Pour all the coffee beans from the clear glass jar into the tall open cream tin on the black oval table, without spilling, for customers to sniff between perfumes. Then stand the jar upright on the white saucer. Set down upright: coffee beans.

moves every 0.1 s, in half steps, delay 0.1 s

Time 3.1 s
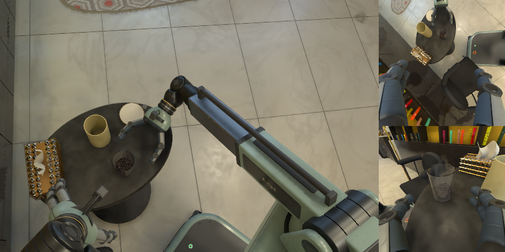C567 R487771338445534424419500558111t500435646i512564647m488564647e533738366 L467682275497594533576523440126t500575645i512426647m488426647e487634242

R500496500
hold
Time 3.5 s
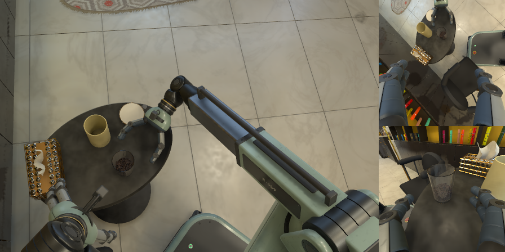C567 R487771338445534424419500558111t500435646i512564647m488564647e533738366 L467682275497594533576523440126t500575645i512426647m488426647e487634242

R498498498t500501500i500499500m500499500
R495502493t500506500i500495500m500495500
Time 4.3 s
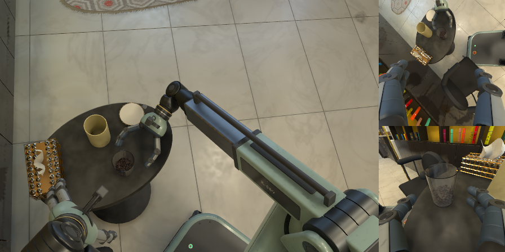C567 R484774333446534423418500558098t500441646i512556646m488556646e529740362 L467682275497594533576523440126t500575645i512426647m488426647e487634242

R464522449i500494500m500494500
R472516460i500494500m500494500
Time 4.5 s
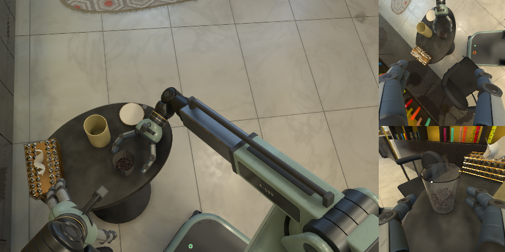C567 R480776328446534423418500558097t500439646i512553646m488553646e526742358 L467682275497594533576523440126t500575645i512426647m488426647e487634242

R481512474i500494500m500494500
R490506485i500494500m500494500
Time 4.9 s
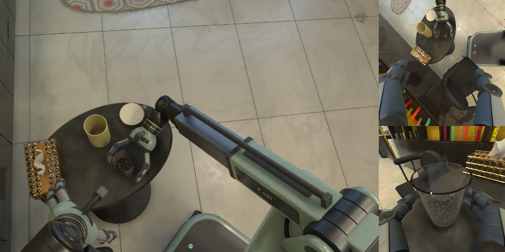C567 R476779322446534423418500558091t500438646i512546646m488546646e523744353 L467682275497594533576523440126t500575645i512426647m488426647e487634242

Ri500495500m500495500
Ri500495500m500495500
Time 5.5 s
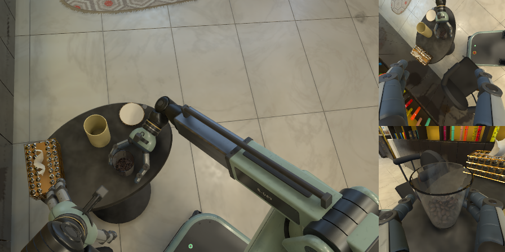C567 R476779322446534423418500558084t500438645i512538646m488538646e523744353 L467682275497594533576523440126t500575645i512426647m488426647e487634242

Ri500495500m500495500
R500498500i500495500m500495500
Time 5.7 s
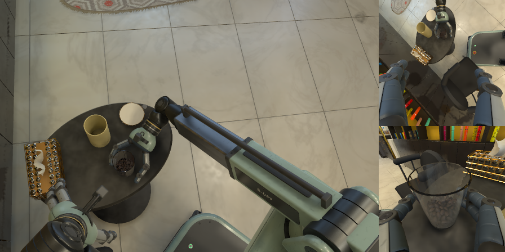C567 R476779322446534423418500558081t500438645i512535646m488536646e523744353 L467682275497594533576523440126t500575645i512426647m488426647e487634242

Ri500495500m500495500
Ri500495500m500495500
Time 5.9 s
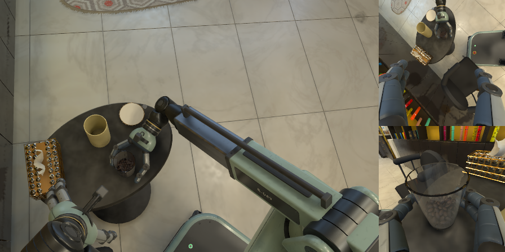C567 R476779322446534423418500558079t500438645i512533646m488534647e523744353 L467682275497594533576523440126t500575645i512426647m488426647e487634242

Ri500495500m500495500
Ri500495500m500495500
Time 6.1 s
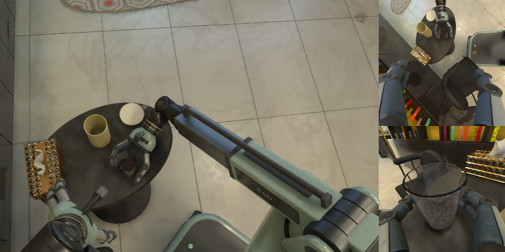C567 R476779322446534423418500558076t500438645i512530646m488531647e523744353 L467682275497594533576523440126t500575645i512426647m488426647e487634242

Ri500495500m500495500
Ri500495500m500495500
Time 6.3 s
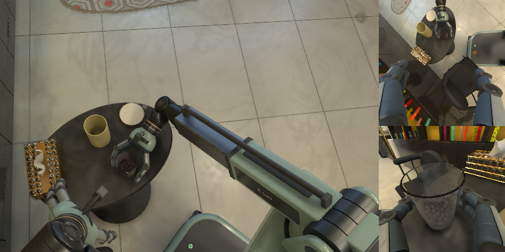C567 R476779322446534423418500558073t500438645i512527646m488529647e523744353 L467682275497594533576523440126t500575645i512426647m488426647e487634242

Ri500495500m500495500
Ri500495500m500495500
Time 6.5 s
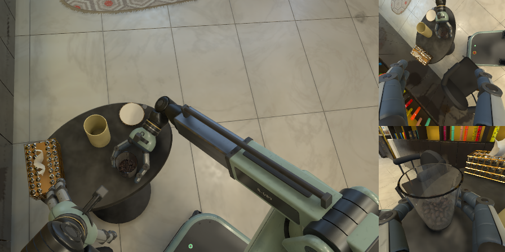C567 R476779322446534423418500558071t500438645i512524646m488526647e523744353 L467682275497594533576523440126t500575645i512426647m488426647e487634242

Ri500495500m500495500
Ri500495500m500495500
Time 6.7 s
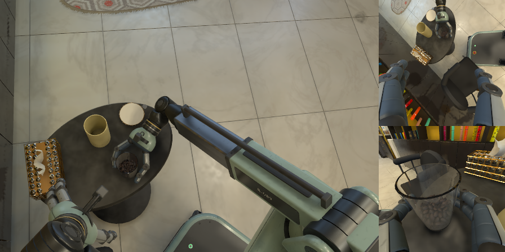C567 R476779322446534423418500558068t500438645i512522646m488524647e523744353 L467682275497594533576523440126t500575645i512426647m488426647e487634242

Ri500495500m500494500
Ri500495500m500494500
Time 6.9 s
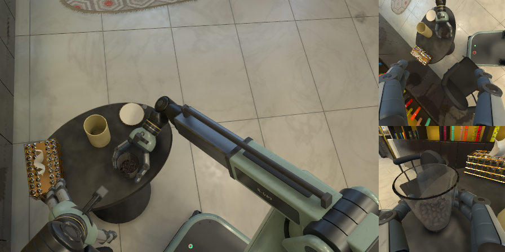C567 R476779322446534423418500558065t500438645i512519646m488522647e523744353 L467682275497594533576523440126t500575645i512426647m488426647e487634242

Ri500495500m500494500
Ri500495500m500494499
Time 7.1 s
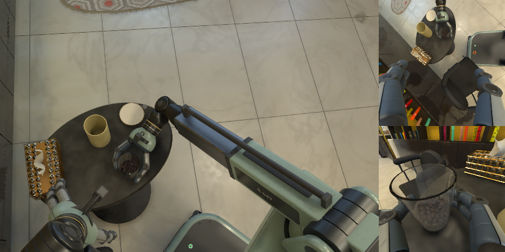C567 R476779322446534423418500558063t500438645i512516646m488519647e523744353 L467682275497594533576523440126t500575645i512426647m488426647e487634242

Ri500495500m500494499
Ri500495500m500499499
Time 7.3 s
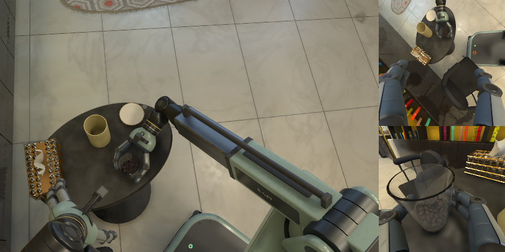C567 R476779322446534423418500558060t500438645i512513646m488516647e523744353 L467682275497594533576523440126t500575645i512426647m488426647e487634242

Ri500495500
Ri500495500
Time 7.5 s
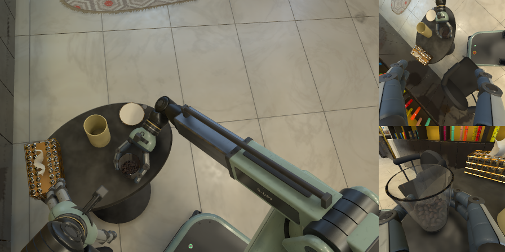C567 R476779322446534423418500558059t500437645i512511647m488515647e523744353 L467682275497594533576523440126t500575645i512426647m488426647e487634242

R500496500t500517500i500496498m500494498
R502490502t500526500i500491495m500487496
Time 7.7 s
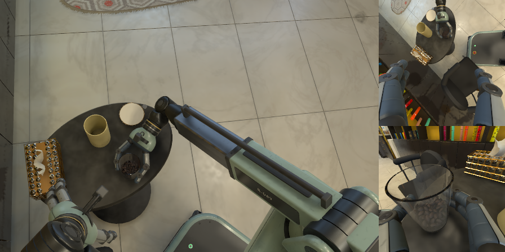C567 R476779322446534423418500558059t500437645i512510647m488516647e523744353 L467682275497594533576523440126t500575645i512426647m488426647e487634242

R503480508t500533499i500485492m500481493
R508468521t500525499i500481490m500479491
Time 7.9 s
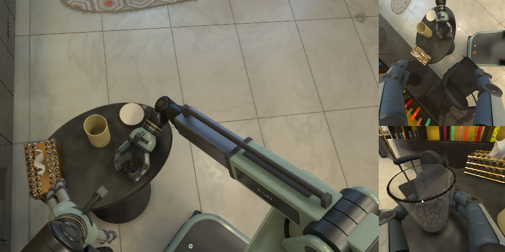C567 R476779322446534423418500558051t500445645i512510647m488516647e523744353 L467682275497594533576523440126t500575645i512426647m488426647e487634242

R514460538500502500500t500522498i500483493m500481493
R519456561500504500500t500514497i500488498m500487497
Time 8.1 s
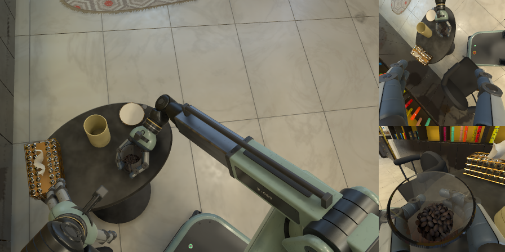C567 R477777323446534423418500558021t500464645i512500642m488504643e524742354 L467682275497594533576523440126t500575645i512426647m488426647e487634242

R523452581502508502500t500512497i500490498
R522452599506510503500i500488497m500489497
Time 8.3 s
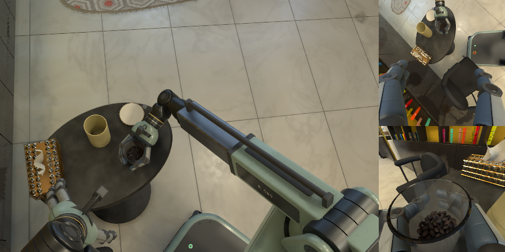C567 R478773327445534424419500558014t500468644i512498642m488500642e525739357 L467682275497594533576523440126t500575645i512426647m488426647e487634242

R521456609509514505500i500487494m500489495
R516458617515518508500
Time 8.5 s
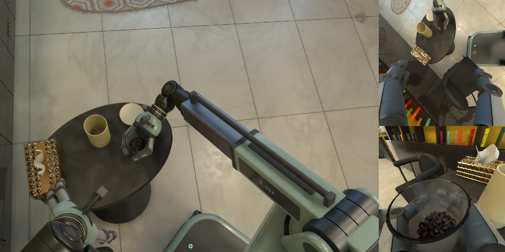C567 R480769335443534426421499561013t500469644i512498644m488500644e528736363 L467682275497594533576523440126t500575645i512426647m488426647e487634242

R510462618521522511500
R498466617527524513500
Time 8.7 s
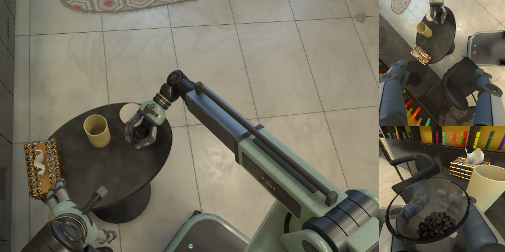C567 R481766345439536430423495564013t500468643i512497643m488499643e531733369 L467682275497594533576523440126t500575645i512426647m488426647e487634242

R489468613531526514500
R475472606535526514500
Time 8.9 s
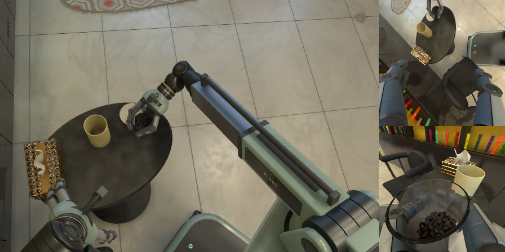C567 R482763355433538436428488569013t500468643i512497643m488499643e534729374 L467682275497594533576523440126t500575645i512426647m488426647e487634242

R467474595537528512500
R454478579539528513500
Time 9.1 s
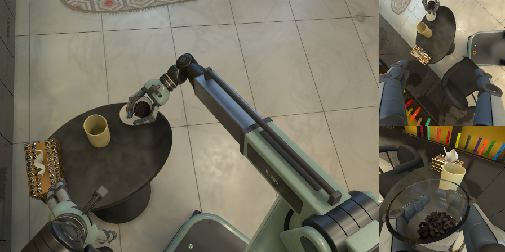C567 R480761365427540445434478572013t500468643i512497643m488499643e536726378 L467682275497594533576523440126t500575645i512426647m488426647e487634242

R444482564539528511500
R430486548539526509500
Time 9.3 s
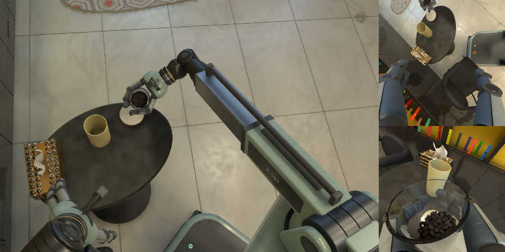C567 R476759372421543456441468574013t500468643i512497643m488499643e536723379 L467682275497594533576523440126t500575645i512426647m488426647e487634242

R420488531539526507500
R410490510538524506500
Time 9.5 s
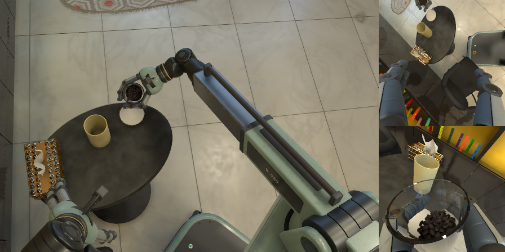C567 R471758377417545467448458574013t500468643i512497643m488499643e533721378 L467682275497594533576523440126t500575645i512426647m488426647e487634242

R411492487534522504500
R421494471524516503500
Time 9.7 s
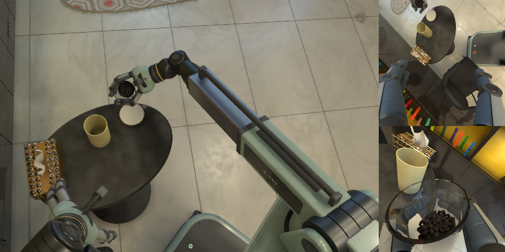C567 R464758380414546478454449572013t500468643i512497643m488499643e529720374 L467682275497594533576523440126t500575645i512426647m488426647e487634242

R438498462516510502500
R460498465508506501500t500511499i500487493
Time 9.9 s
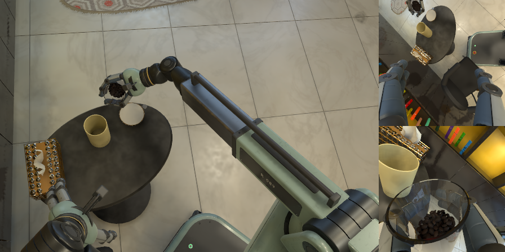C567 R456757378413547486458442570013t500468643i512497643m488499643e523719368 L466682275497594533576523440126t500575645i512426647m488426647e487634242

R477498475
R490498485
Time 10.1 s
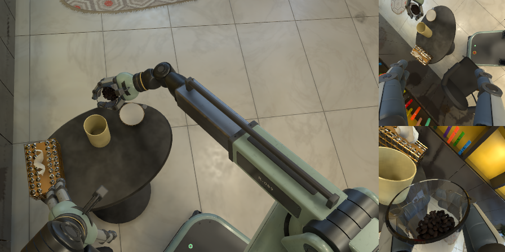C567 R452757375412546489460440569013t500468643i512497643m488499643e520719364 L466682275497594533576523440126t500575645i512426647m488426647e487634242

hold
hold
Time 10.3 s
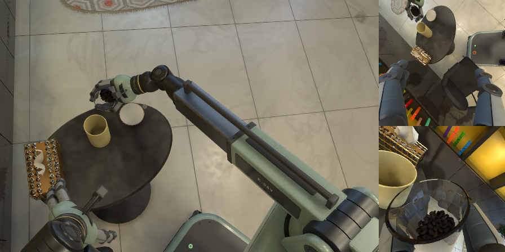C567 R451757374412546490460440569013t500468644i512496643m488499643e519719362 L466682275497594533576523440126t500575645i512426647m488426647e487634242

hold
R498496500504498498500
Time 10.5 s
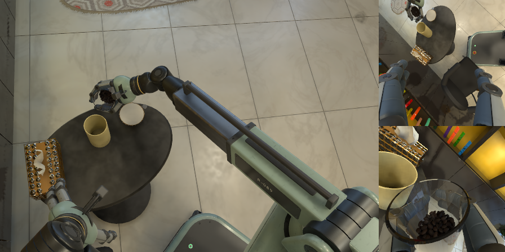C567 R451758373412546490460440569013t500468644i512496643m488499643e519719362 L466682275497594533576523440126t500575645i512426647m488426647e487634242

R496494498506496497500
R490492497513492495500
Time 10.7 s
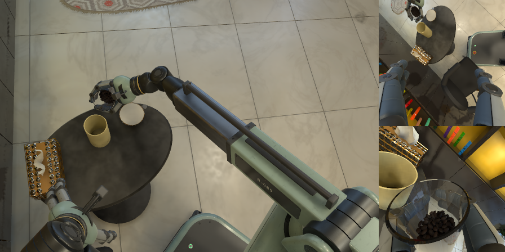C567 R451758373412547490460440569013t500468644i512496643m488499643e519719362 L466682275497594533576523440126t500575645i512426647m488426647e487634242

R483490494517490494500
R470488494525484493500t500511499m500489495
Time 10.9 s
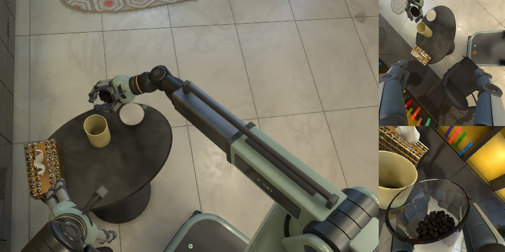C567 R450757373413548490458438567013t500468644i512496643m488499643e518719361 L466682275497594533576523440126t500575645i512426647m488426647e487634242

R462486494531480492500
R463484490535478492500
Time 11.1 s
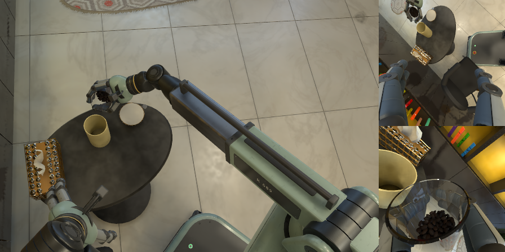C567 R448757373414550490455435561013t500467644i512496643m488499643e516717361 L467682275497594533576523440126t500575645i512426647m488426647e487634242

R470482482537476490500
R481484478537476490500
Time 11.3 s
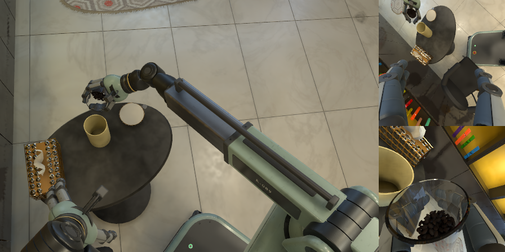C567 R445756372416553489450430551013t500467644i512496643m488499643e512715361 L466682275497594533576523440126t500575645i512426647m488426647e487634242

R487482474539476491500
R491484475539478491500
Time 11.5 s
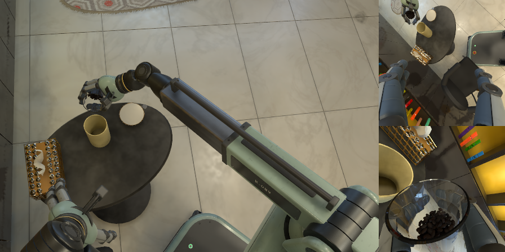C567 R443754370418556489445427540013t500467644i512496643m488499643e509712360 L466682275497594533576523440126t500575645i512426647m488426647e487634242

R495484475537480492500
R496486479533482494500
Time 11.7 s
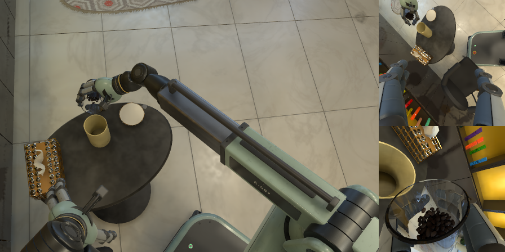C567 R442754368420559490441424527013t500467644i512496643m488499643e508710357 L466682275497594533576523440126t500575645i512426647m488426647e487634242

R498488484529484495500
R497492488521490496500t500516497i500488496m500488496
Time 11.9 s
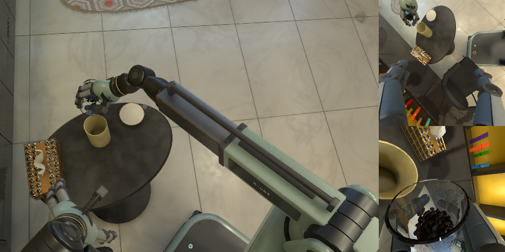C567 R441752366422562492438423516013t500467644i512496643m488499643e507707355 L466682275497594533576523440126t500575645i512426647m488426647e487634242

R499494492514494498500m500487496
R499496494
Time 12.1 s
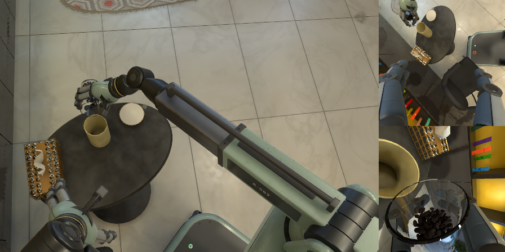C567 R441752365423563494437423508013t500467644i512497643m488499643e506706353 L466682275497594533576523440126t500575645i512426647m488426647e487634242

R500496498t500516497i500487494m500485494
hold
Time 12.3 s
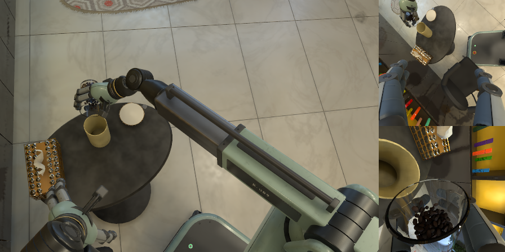C567 R441752365423563495436423506014t500468644i512498645m488500645e506706352 L466682275497594533576523440126t500575645i512426647m488426647e487634242

hold
hold
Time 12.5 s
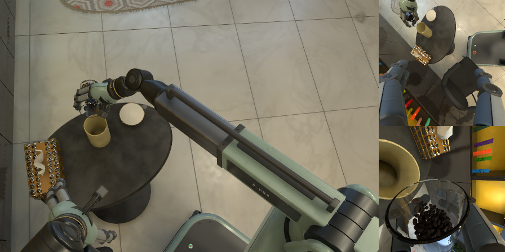C567 R441752365423563495436423505014t500468644i512498644m488500645e506706352 L466682275497594533576523440126t500575645i512426647m488426647e487634242

hold
hold
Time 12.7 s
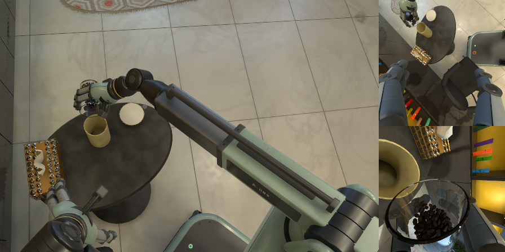C567 R441752365423563495436423505014t500468644i512498644m488500645e506706352 L466682275497594533576523440126t500575645i512426647m488426647e487634242

R500496498504498498500
R500496496508496499500
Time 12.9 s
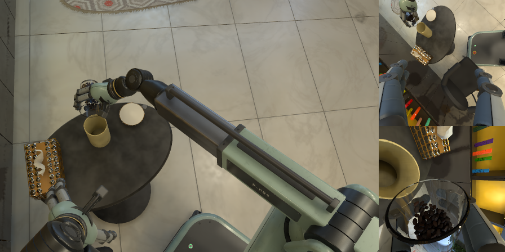C567 R441752365423563495436423505014t500468644i512498644m488500645e506706352 L466682275497594533576523440126t500575645i512426647m488426647e487634242

R499494494514492500500
R499492490518490500500
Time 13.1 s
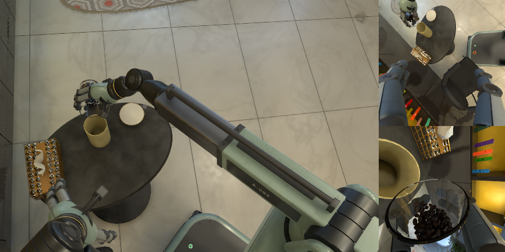C567 R441752365423564495436423504014t500468644i512498644m488500645e506706351 L466682275497594533576523440126t500575645i512426647m488426647e487634242

R499492490522490501500
R499494490522490501500
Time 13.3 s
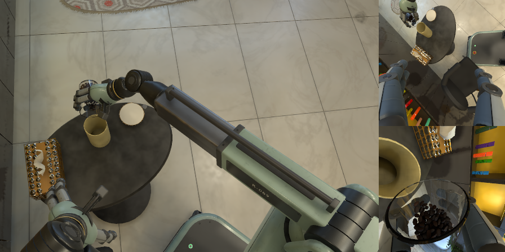C567 R441751364423564496436423498014t500468644i512498644m488500645e506705350 L466682275497594533576523440126t500575645i512426647m488426647e487634242

R499496490522490503500
R499496490520490502500
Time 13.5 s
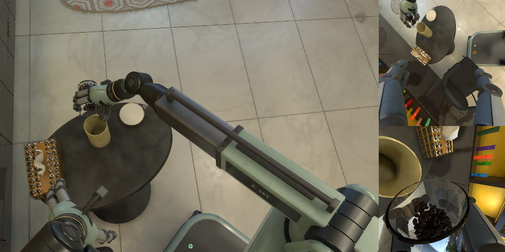C567 R441751363423564498437423491014t500468644i512498644m488500645e506705349 L466682275497594533576523440126t500575645i512426647m488426647e487634242

R499496492518492504500
R501496492516492504500
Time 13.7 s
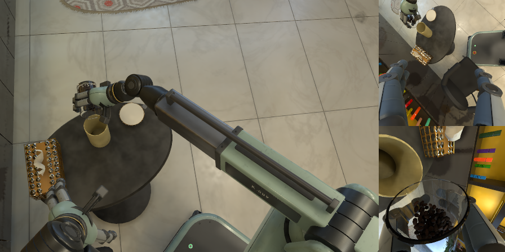C567 R441751362422563499438423485014t500468644i512498644m488500645e506705347 L466682275497594533576523440126t500575645i512426647m488426647e487634242

R501498494514494504500
R501498494514494504500
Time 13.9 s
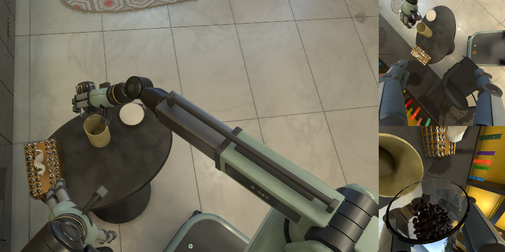C567 R441751362422562500439423480014t500468644i512498644m488500645e507705346 L466682275497594533576523440126t500575645i512426647m488426647e487634242

R499498494512496503500
R499498494512496503500
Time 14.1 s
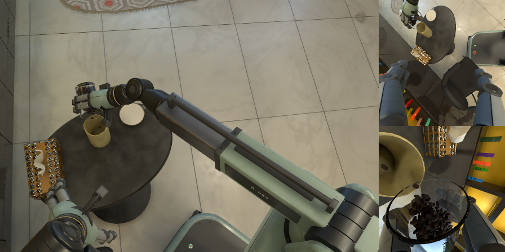C567 R441751361421561501440423476014t500468644i512498644m488500645e507706345 L466682275497594533576523440126t500575645i512426647m488426647e487634242

R500496496512496503500
R500496496510494503500
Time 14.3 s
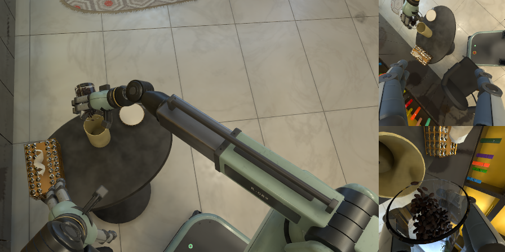C567 R440751361420560503441424473014t500468644i512498644m488500645e507706344 L466682275497594533576523440126t500575645i512426647m488426647e487634242

R501496494510494503500
R501498494510494503500
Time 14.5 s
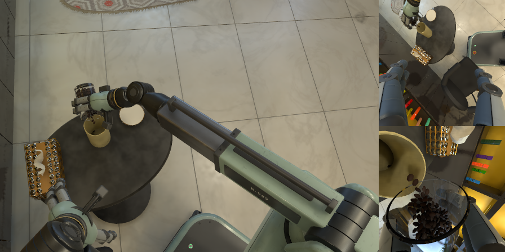C567 R440751361420559503443424470014t500468644i512498644m488500645e508707343 L466682275497594533576523440126t500575645i512426647m488426647e487634242

R501498494512496503500
R501496494512496503500
